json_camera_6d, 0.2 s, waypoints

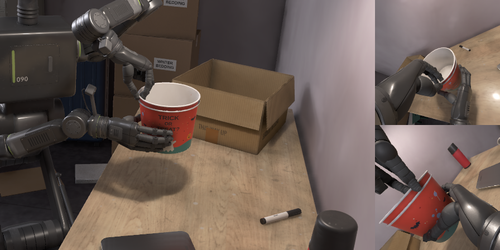R -80 2 1386, 85 -9 51, 51 36 -78, 96, tips 17 -24 117, 22 117 117, 5 116 120, -12 112 119, -28 109 99. L -126 -80 1340, 5 90 43, -96 17 -24, 0, tips 15 -39 124, 25 -51 125, 6 -51 125, -10 -43 56, -22 -41 51. Camera 1556, 9 -92 -39
{"right": {"position": [-0.080, 0.002, 1.386], "rotation": [0.114, -0.928, -0.354, 0.508, 0.361, -0.782], "gripper": 0.096, "thumb": [0.017, -0.024, 0.117], "index": [0.022, 0.117, 0.117], "middle": [0.005, 0.116, 0.120], "ring": [-0.012, 0.112, 0.119], "little": [-0.028, 0.109, 0.099]}, "left": {"position": [-0.126, -0.080, 1.340], "rotation": [0.290, 0.397, -0.871, -0.956, 0.170, -0.240], "gripper": 0.000, "thumb": [0.015, -0.039, 0.124], "index": [0.025, -0.051, 0.125], "middle": [0.006, -0.051, 0.125], "ring": [-0.010, -0.043, 0.056], "little": [-0.022, -0.041, 0.051]}}

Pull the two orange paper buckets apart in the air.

{"right": {"position": [-0.079, 0.008, 1.391], "rotation": [0.129, -0.930, -0.345, 0.509, 0.361, -0.782], "gripper": 0.096, "thumb": [0.007, -0.003, 0.122], "index": [0.022, 0.100, 0.122], "middle": [0.005, 0.105, 0.122], "ring": [-0.012, 0.101, 0.123], "little": [-0.028, 0.110, 0.099]}, "left": {"position": [-0.128, -0.086, 1.337], "rotation": [0.287, 0.393, -0.874, -0.956, 0.166, -0.240], "gripper": 0.000, "thumb": [0.017, -0.071, 0.107], "index": [0.020, -0.037, 0.117], "middle": [0.005, -0.036, 0.116], "ring": [-0.011, -0.043, 0.056], "little": [-0.022, -0.041, 0.051]}}
